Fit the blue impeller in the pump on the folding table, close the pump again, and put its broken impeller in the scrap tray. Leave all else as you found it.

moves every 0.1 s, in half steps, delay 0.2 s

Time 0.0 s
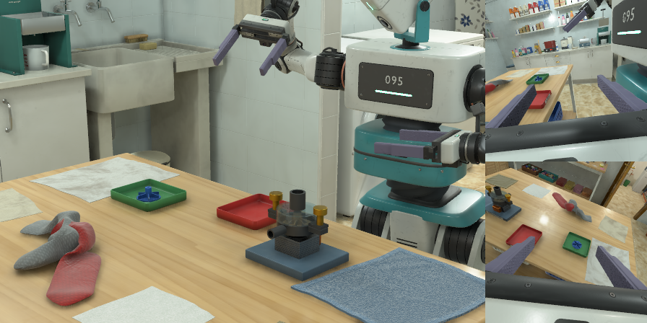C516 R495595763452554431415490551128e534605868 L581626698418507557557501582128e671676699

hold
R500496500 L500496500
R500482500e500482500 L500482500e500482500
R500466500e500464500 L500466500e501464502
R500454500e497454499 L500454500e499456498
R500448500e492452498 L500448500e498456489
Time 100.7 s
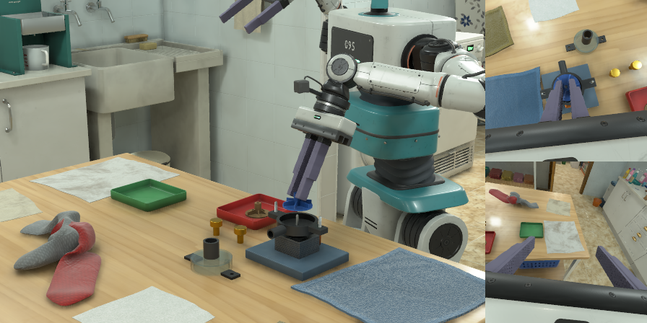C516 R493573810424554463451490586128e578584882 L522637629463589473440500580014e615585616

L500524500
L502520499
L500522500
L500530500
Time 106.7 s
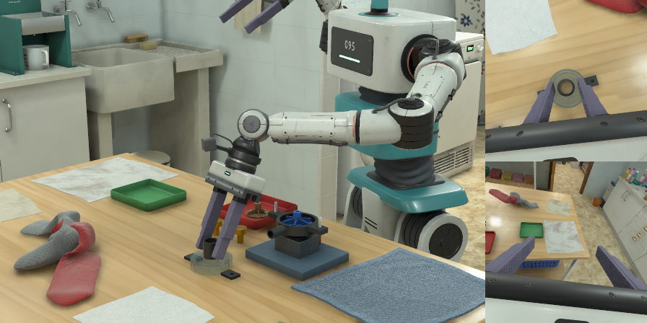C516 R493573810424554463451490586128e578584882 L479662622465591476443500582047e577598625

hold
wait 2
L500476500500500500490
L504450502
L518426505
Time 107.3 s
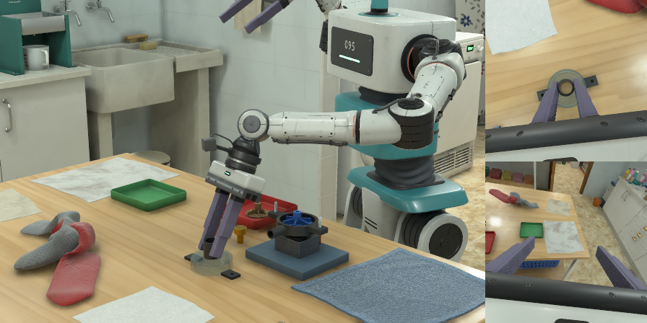C516 R493573810424554463451490586128e578584882 L479662622465591476443500582031e577598625

L535414506
L553414508
L568422513
L581434514
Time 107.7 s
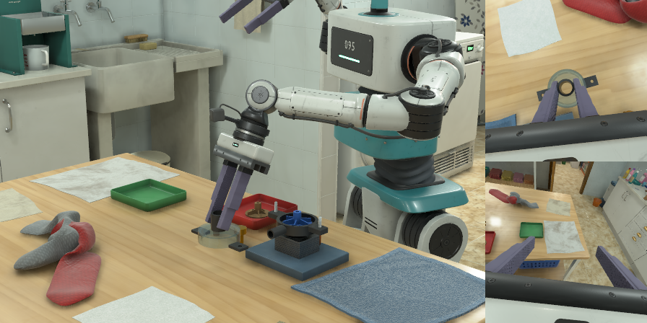C516 R493573810424554463451490586128e578584882 L484645622464590476443500582030e580593622

L588444514
L595456517
L596466519
L589482516
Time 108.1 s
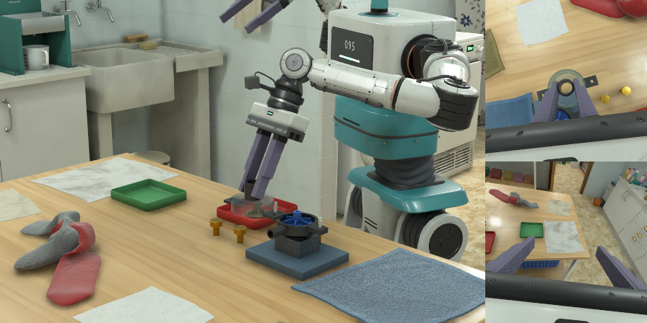C516 R493573810424554463451490586128e578584882 L502632625464590476443500582030e593587618

L576496514
L552512509
L528520506
L511516502
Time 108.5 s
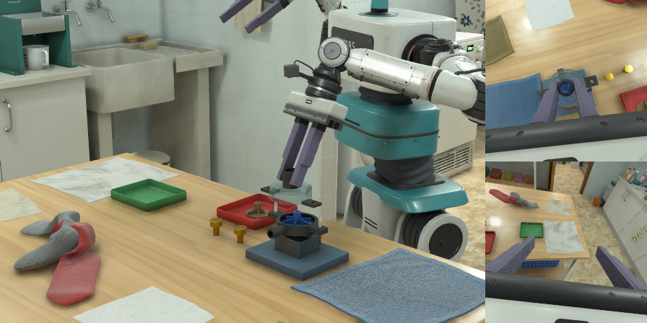C516 R493573810424554463451490586128e578584882 L520628629464590476443500582030e610584616

hold
hold
hold
L500514500
L498528501
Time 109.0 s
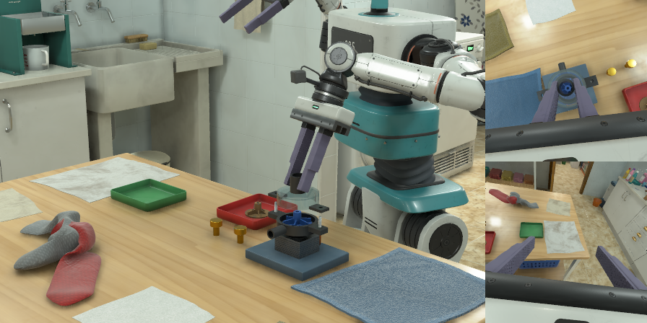C516 R493573810424554463451490586128e578584882 L522631629465591476443500582030e614584616

L500532500
L500528500
L500524500
L500520500
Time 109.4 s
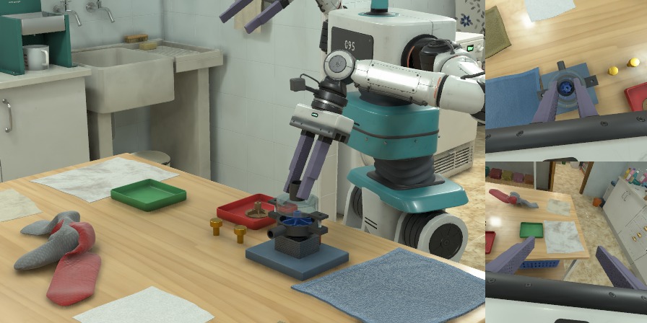C516 R493573810424554463451490586128e578584882 L522636629465591476443500582030e614585616

L500512500
L500504500
hold
hold
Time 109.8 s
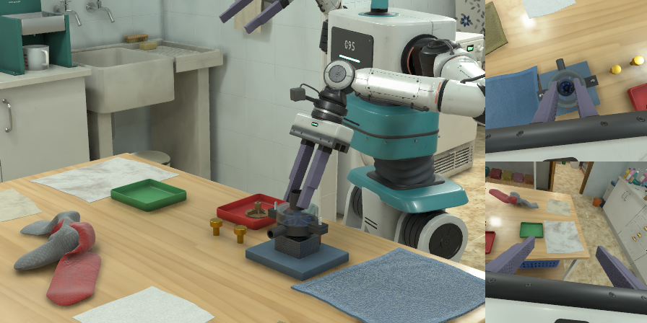C516 R493573810424554463451490586128e578584882 L522640629465590476443500582030e615586617

L500500500
hold
hold
hold
L500500500500500500520
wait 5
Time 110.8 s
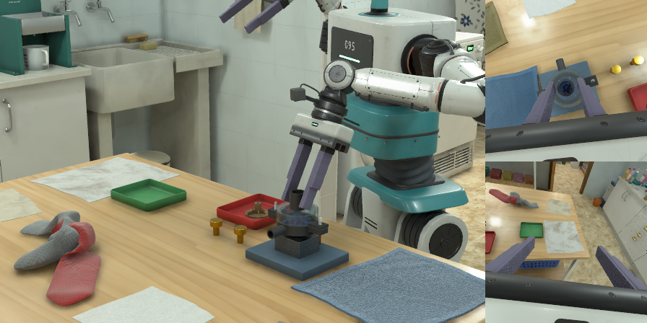C516 R493573810424554463451490586128e578584882 L522640629465591476443500582050e615586617

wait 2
L499482498
L499464498
L498456501499502498500
L498456504499506496500
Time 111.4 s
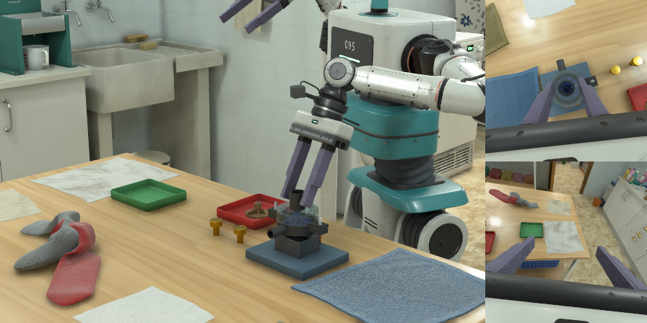C516 R493573810424554463451490586128e578584882 L522637629465590476443500582050e615586616

L485464514501516490500
L468476528499526484497
L449498546500538478500
L435516557500548474500
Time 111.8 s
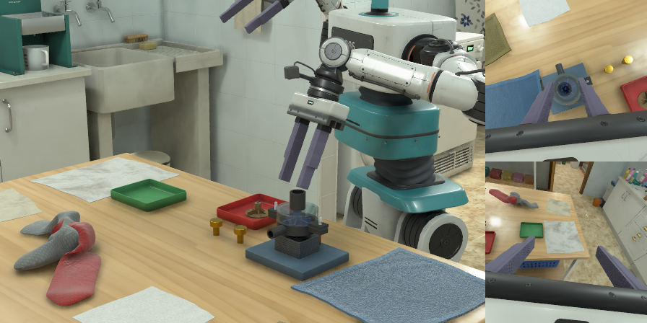C516 R493573810424554463451490586128e578584882 L520629631468592479451503587050e610585616

L431534562501554473500
L432544561501556473500
L439556557505556475500
L447562551506554477500
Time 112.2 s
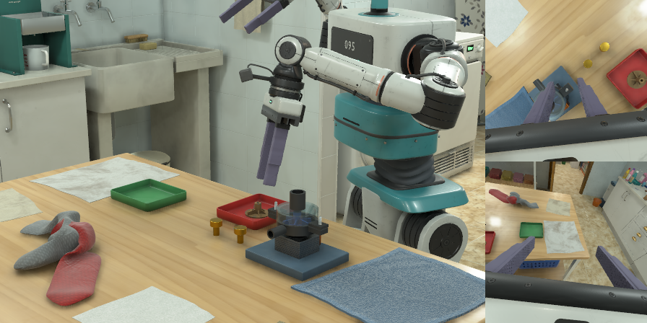C516 R493573810424554463451490586128e578584882 L506633643481598489486509599047e588587619

L460566538506548480500
L473562528505542485500
L487550516505530490500
L494534506504520495500
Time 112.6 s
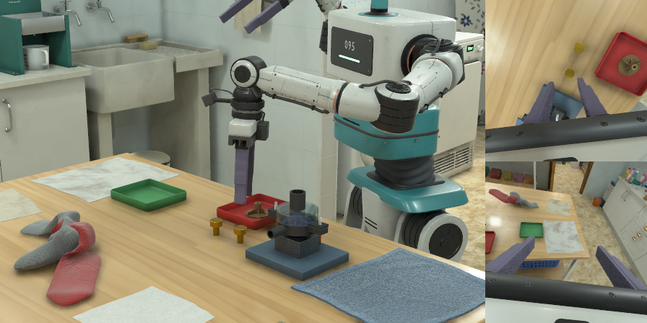C516 R493573810424554463451490586128e578584882 L496647653496600497526503597047e569591627

L498516501502510499500
hold
L500500500500500500500
hold
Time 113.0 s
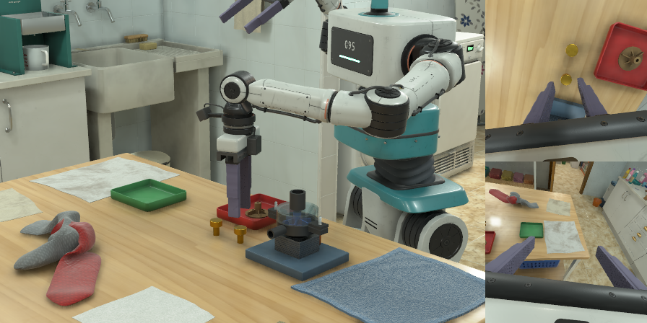C516 R493573810424554463451490586128e578584882 L495653655500600500538500592047e565593630

L500502500500500500492
L502518499
L502536499
L502544499
L500542500
L500536500
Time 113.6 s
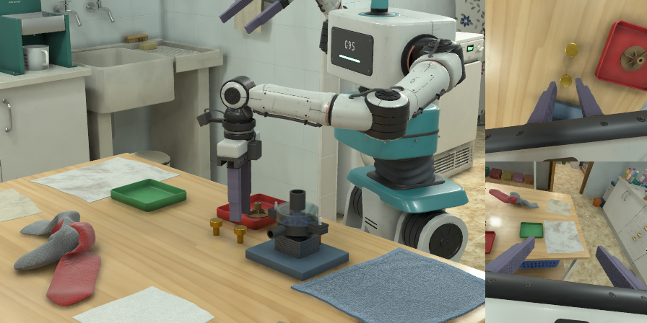C516 R493573810424554463451490586128e578584882 L495658655500600500538500592039e566596630

L500526500
L500514500
hold
L500500500
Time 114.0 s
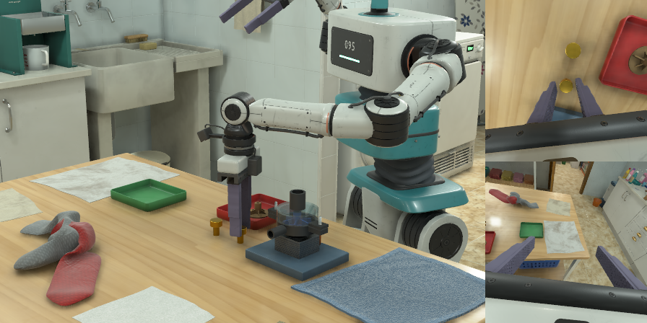C516 R493573810424554463451490586128e578584882 L495664655500600500538500592039e566598631

L500500500500500500481
hold
hold
hold
hold
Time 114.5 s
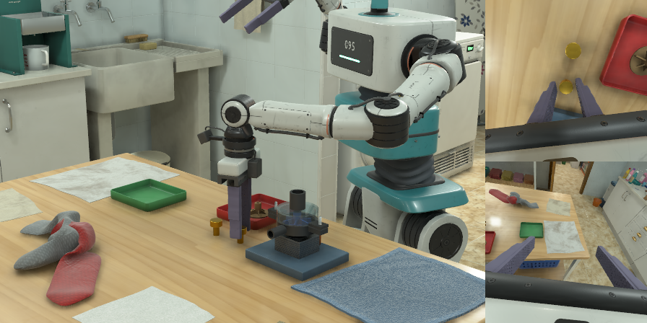C516 R493573810424554463451490586128e578584882 L495665655500600500538500592028e566599631

hold
L500500500500500500492
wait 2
L500480500500488500500
L501458497500474500500
L504438495500452500500
L511430491500432500500e505468490
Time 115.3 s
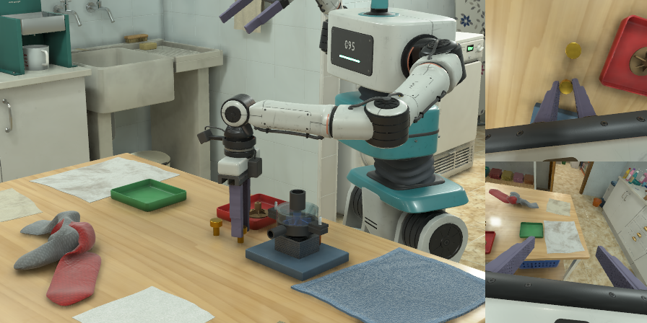C516 R493573810424554463451490586128e578584882 L495664655500600500535500594026e566598631

L516424485500422500500
L525426479500418500500
L530432473500416500500
L534436468500416500500
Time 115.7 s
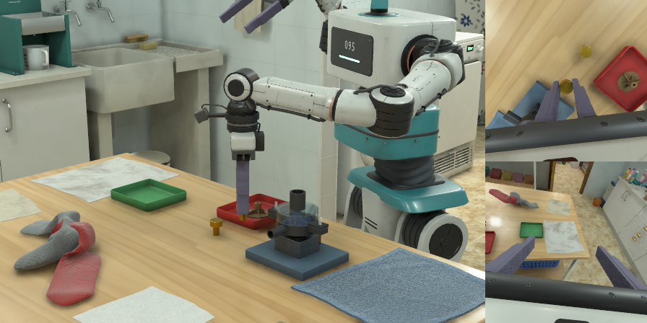C516 R493573810424554463451490586128e578584882 L497647652500600500482500598026e569591627

L538442463501418497500e536460479
L543448460501418497500e541456478
L548452457500418500500e550460477
L551458454500418500500e555470481
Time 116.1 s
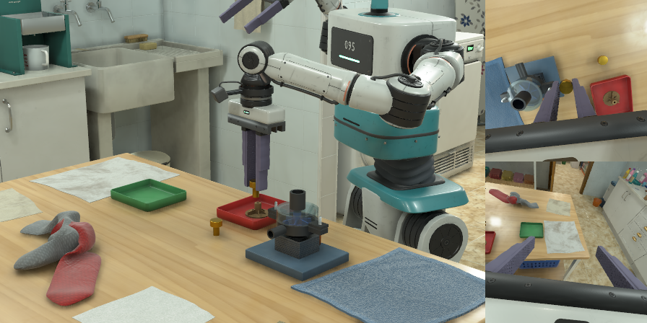C516 R493573810424554463451490586128e578584882 L504635646500600500433500575026e574586624

L554466451500416500500
L554472451501416497500
L555480449501418497500
L559494447499418498500
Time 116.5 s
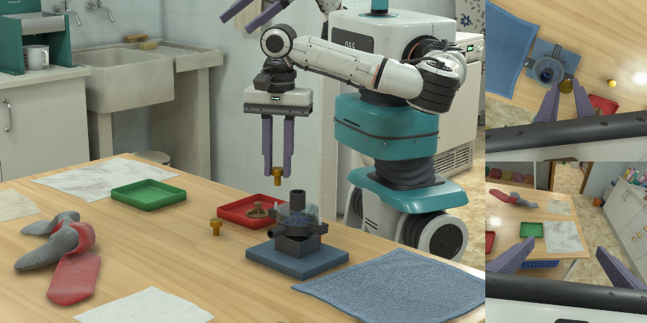C516 R493574810424554463451490586128e578584882 L515626636499600500402499521026e586579619

L557510448498418501500
L552524452500420500500
L538538463499428498500
L523546477499438498500
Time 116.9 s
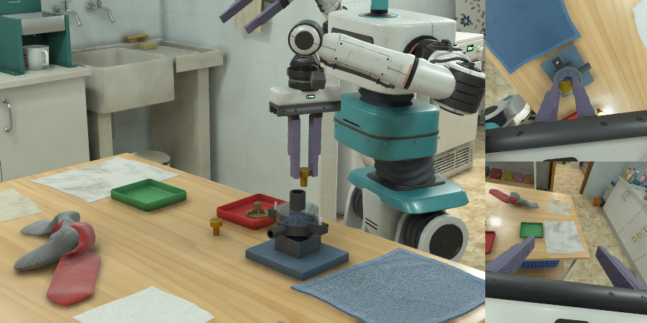C516 R493573810424554463451490586128e578584882 L529625623500600500412500453026e602580616

L511540491500454500500
L505526497500470500500
L500512500500484500500
L500504500
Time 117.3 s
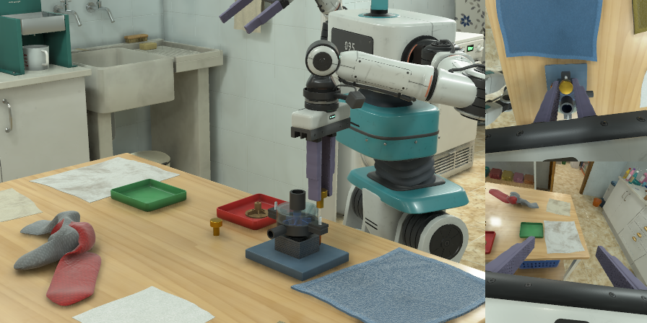C516 R493573810424554463451490586128e578584882 L533633619500600500436500423026e607582616

hold
hold
L500502500
L500506500
L500510500
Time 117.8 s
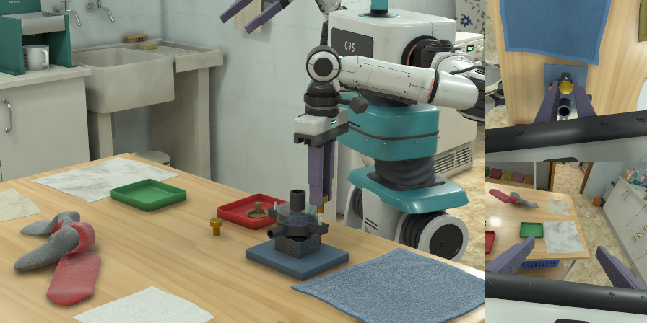C516 R493573810424554463451490586128e578584882 L533635619500600500442500419026e607583616

L501512502
L501510502
L500510500
L500510500e504494499
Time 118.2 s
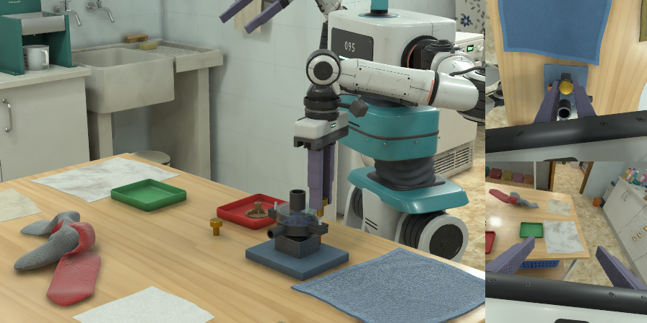C516 R493573810424554463451490586128e578584882 L533637619500600500442500419026e607583616

L500512500
L500510500
L500510500
L500506500
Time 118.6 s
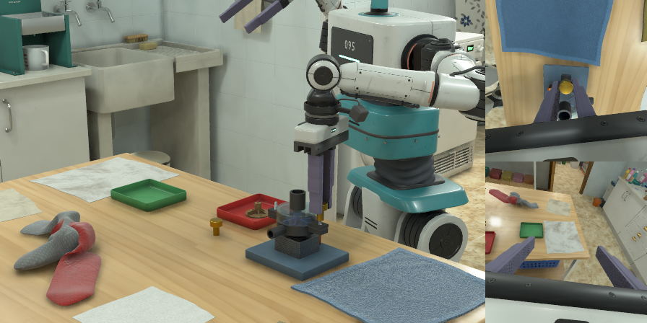C516 R493573810424554463451490586128e578584882 L533639619500600500442500419026e608583616

hold
hold
L500502500500538500500
L500502500500576500500
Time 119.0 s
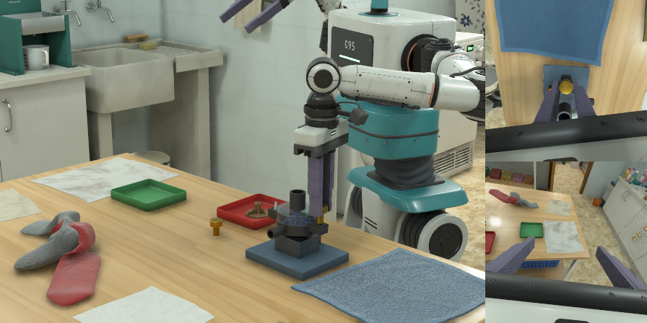C516 R493573810424554463451490586128e578584882 L533640619500600500442500419026e608583616

L500502500500600500500
L500502500500612500500
L500502500500618500500
L500502500500620500500
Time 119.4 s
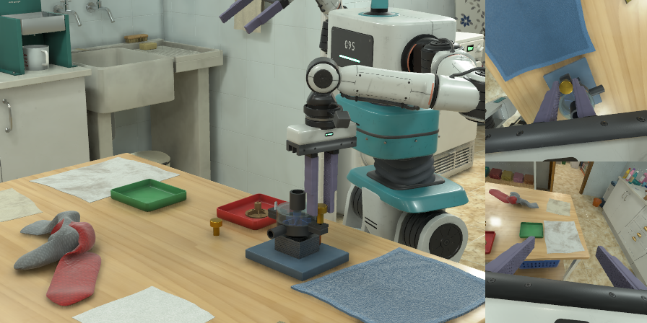C516 R493573810424554463451490586128e578584882 L533640619500600500403500475026e608583616

L500502500500620500500
L500504500502620499500e502496499
L500504500502620499500
L500504500500618500500
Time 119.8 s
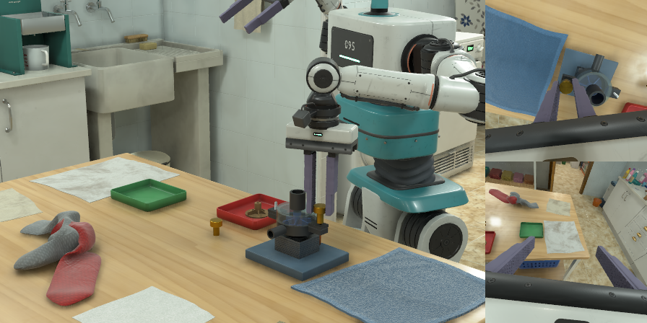C516 R493573810424554463451490586128e578584882 L533640619500600500414500551026e608584616

L500504500500618500500
L500504500502620499500
L500504500502620499500
L502504499500618500500
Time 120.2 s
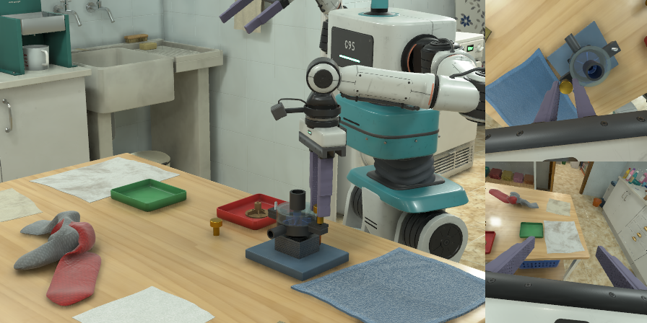C516 R493573810424554463451490586128e578584882 L533640619500600500497500600026e608584616

L502504499500618500500e502494499
L502504499502620499500
L500504500502620499500
L502504499500618500500
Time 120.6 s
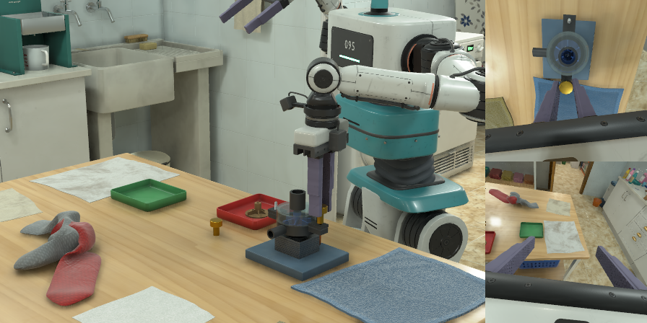C516 R493573810424554463451490586128e578584882 L533640619500600500576500565026e608583616

L502504499500618500500
L502504499501620497500
L500504500499620498500
L500504500500618500500
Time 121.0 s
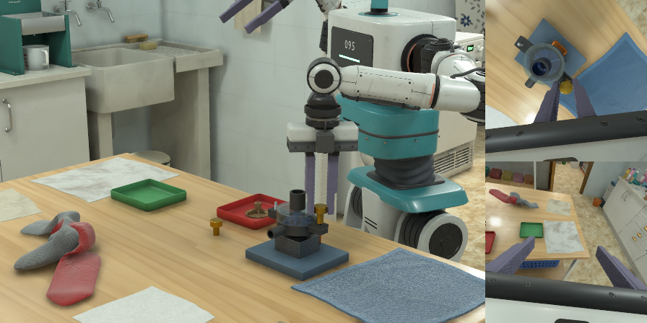C516 R493573810424554463451490586128e578584882 L533640619500600500600500493026e608583616

L500504500500606500500e499492498
L500504500499588498500
L500504500499554498500
hold
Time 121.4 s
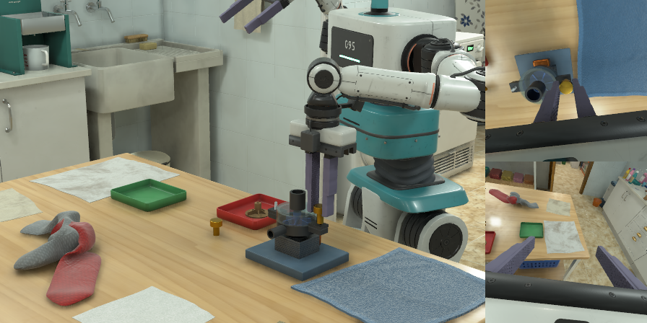C516 R493573810424554463451490586128e578584882 L533640619500600500563500422026e608583616

hold
hold
L500500500500500500500
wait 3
L500500500500500500510
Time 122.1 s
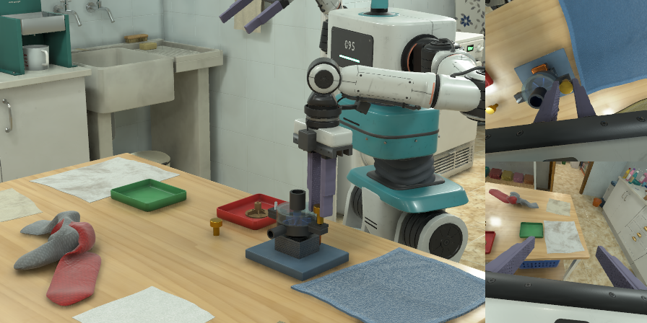C516 R493573810424554463451490586128e578584882 L533640619500600500549500413026e608583616

hold
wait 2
L500500500500486500500
L500502500500450500500
L499502498500418500500
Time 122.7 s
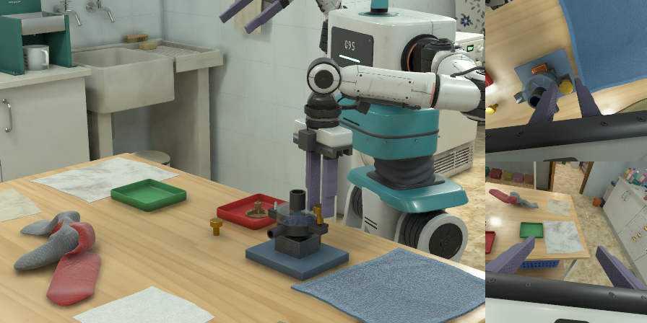C516 R493573810424554463451490586128e578584882 L533640619500600500550500414036e608583616

L499502498500396500500
L500502500500386500500
L500500500500382500500
L500498500500382500500
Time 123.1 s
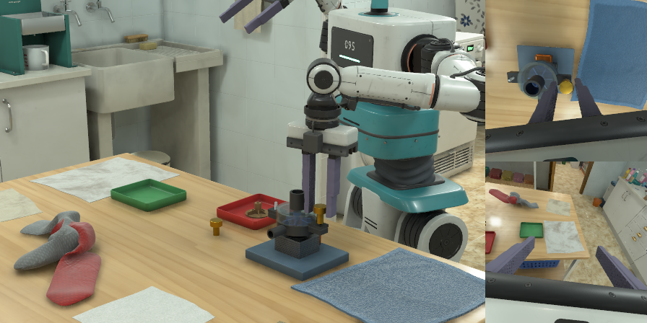C516 R493573810424554463451490586128e578584882 L533641619500600500587500451036e608583616

L500500500500380500500e502496499
L500500500500380500500
L500498500500380500500
L500500500500382500500
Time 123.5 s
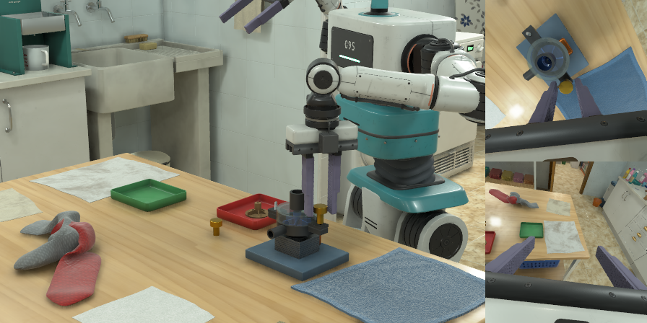C516 R493573810424554463451490586128e578584882 L533641619500600500588500547036e608583616

L500500500500382500500
L500500500500382500500
L500500500498380501500e502494499
L500500500498380501500
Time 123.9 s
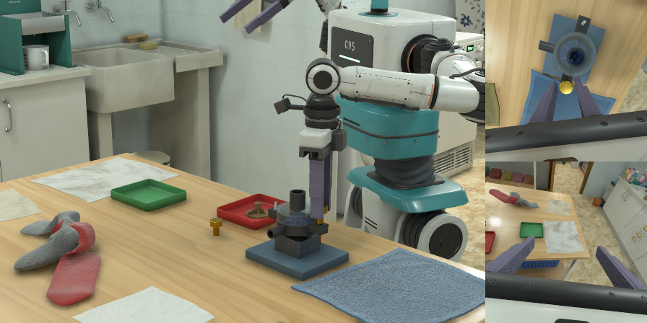C516 R493573810424554463451490586128e578584882 L533641619500600500529500596036e608583616

L500498500500382500500
L500500500500382500500
L500500500500380500500
L500500500500380500500
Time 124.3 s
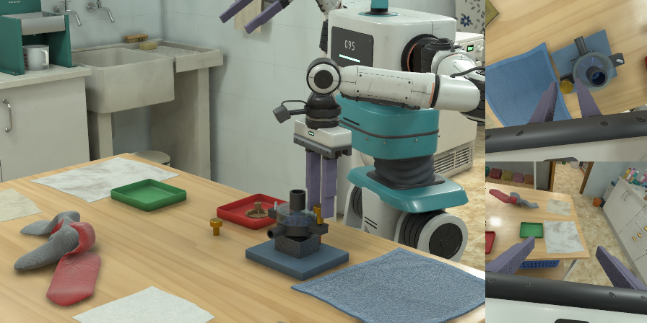C516 R493573810424554463451490586128e578584882 L534640619500600500444500583036e608583616

L500500500500382500500
L500500500500382500500e502496499
L500500500499380498500
L500498500499386498500
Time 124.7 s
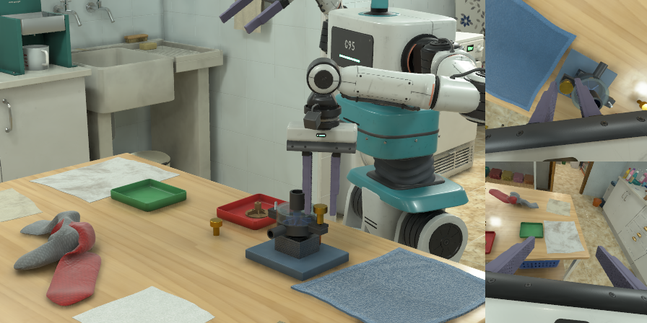C516 R493573810424554463451490586128e578584882 L533640619500600500400500508036e608584616

L498500501500398500500
L500500500500420500484
L500500500500458500500
hold
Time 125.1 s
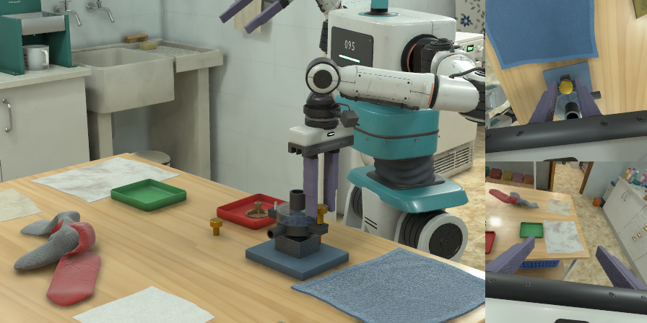C516 R493573810424554463451490586128e578584882 L533640619500600500427500431036e608583616

hold
hold
hold
L500500500500514500492
L500500500500548500500
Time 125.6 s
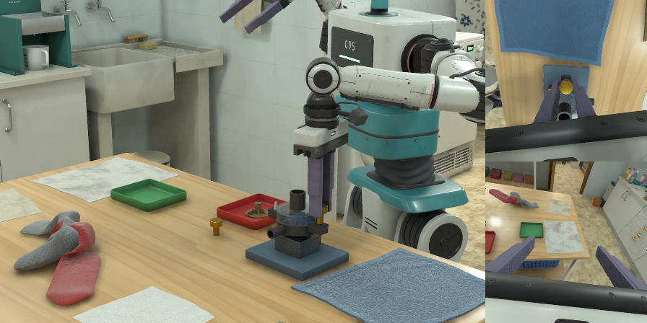C516 R493573810424554463451490586128e578584882 L533640619500600500441500419026e608583616

L500500500500582500500
L500500500500604500500e502494499
L500500500500614500500
L500500500500618500500
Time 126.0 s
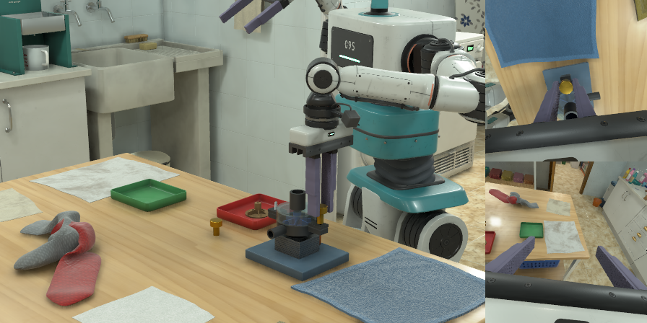C516 R493573810424554463451490586128e578584882 L533640619500600500413500451026e608583616

L500500500500618500500
L500500500500620500500
L500500500502620499500
L500500500502618499500
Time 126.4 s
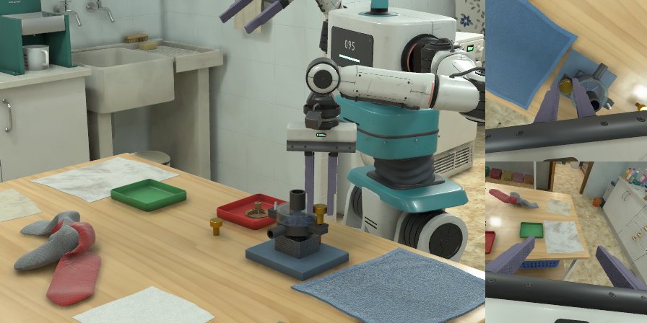C516 R493573810424554463451490586128e578584882 L533640619500600500403500526026e608583616

L500500500500618500500
L500500500500620500500e502494499
L500500500502620499500
L500500500502620499500
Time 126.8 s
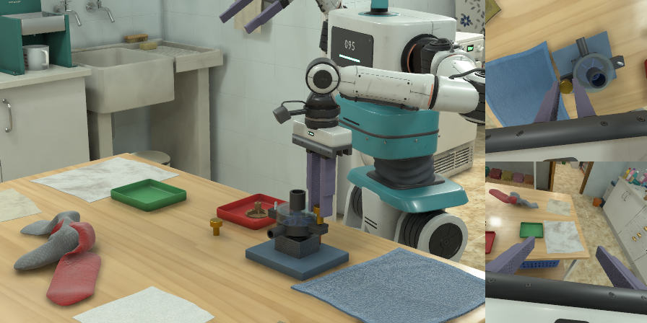C516 R493573810424554463451490586128e578584882 L533640619500600500459500591026e608584616

L500500500500618500500
L500500500502618499500
L500500500502620499500
L500500500502620499500
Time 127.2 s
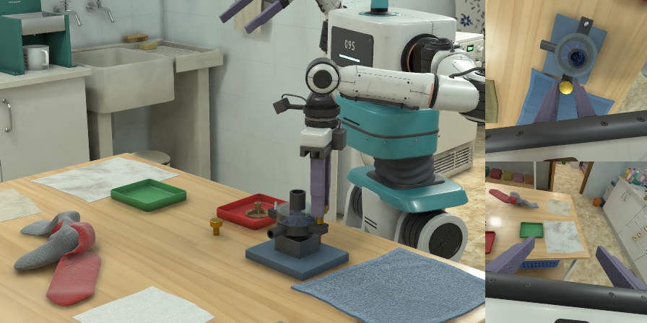C516 R493573810424554463451490586128e578584882 L533640619500600499546500589026e608583616

L500500500502618499500e502496499
L500500500502618499500
L500500500502620499500
L500500500500620500500
